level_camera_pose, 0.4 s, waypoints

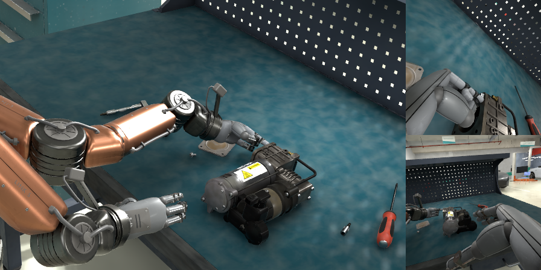R -23 697 865, 2 51 86, 98 -18 8, 81, tips 13 -10 103, 18 89 104, 3 90 105, -11 90 102. L 211 802 1227, 88 18 -44, -32 -46 -83, 0, tips 18 -37 67, 15 -37 103, 5 -37 63, -9 -34 56. Camera 874, 5 54 84, 100 -9 0
R494674466502551586598482508081t500500500i500500500m500500500r500500500 L553700557588518456468454417000t500500500i500500500m500500500r500500500

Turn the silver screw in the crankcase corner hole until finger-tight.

L554703558588518456468453417000i499498501
